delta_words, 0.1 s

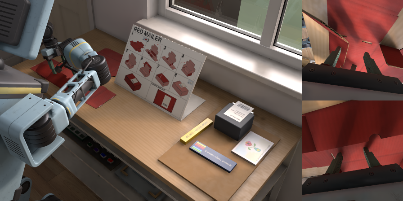R -349 992 1359, 14 97 17, -78 0 63, 59. L -466 969 1421, 19 97 -17, 62 2 78, 64. Base. Camera 1009, 0 64 77, 100 0 0

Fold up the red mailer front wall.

R down 10 tipaway 0 open 1 L left 7 up 11 near 5 tipaway 5 cw 1 tipright 1 close 1 B500500500
